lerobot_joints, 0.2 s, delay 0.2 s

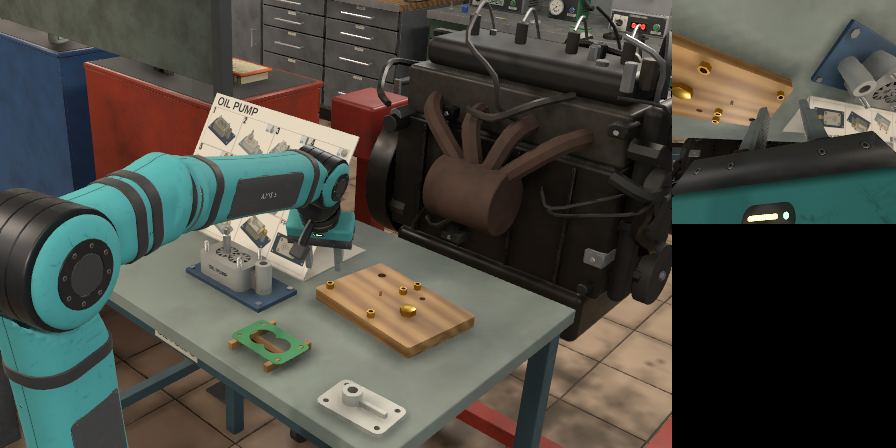R joints -17 -10 115 10 51 -24, 601 203 936, 35 26 -90, -59 81 0, 42. Camera -257 -671 1583, 64 64 -42, 71 -70 4
{"j1.pos": -17.4, "j2.pos": -10.0, "j3.pos": 114.7, "j4.pos": 10.3, "j5.pos": 51.4, "j6.pos": -23.6, "grip.pos": 38}

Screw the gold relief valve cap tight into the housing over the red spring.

{"j1.pos": -7.3, "j2.pos": 0.2, "j3.pos": 104.7, "j4.pos": 4.1, "j5.pos": 71.0, "j6.pos": -45.1, "grip.pos": 38}
